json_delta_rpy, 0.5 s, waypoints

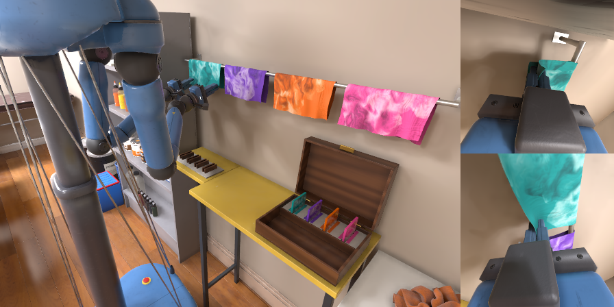R 537 99 426, 95 8 29, -29 -3 96, 6. L 521 286 425, 95 14 28, -28 -4 96, 6. Base. Camera -179 -928 693, 56 70 -44, 79 -62 1

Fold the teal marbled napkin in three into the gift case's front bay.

{"right": {"position": {"x": -0.9, "y": 1.0, "z": -5.8}, "rotation": {"roll": -1.6, "pitch": 15.2, "yaw": -0.1}, "grip": 0.00}, "left": {"position": {"x": -1.9, "y": -1.4, "z": -5.1}, "rotation": {"roll": -2.1, "pitch": 14.9, "yaw": -3.3}, "grip": 0.00}, "base": {"forward": 0.0, "left": -0.1, "turn_left": 0.0}}
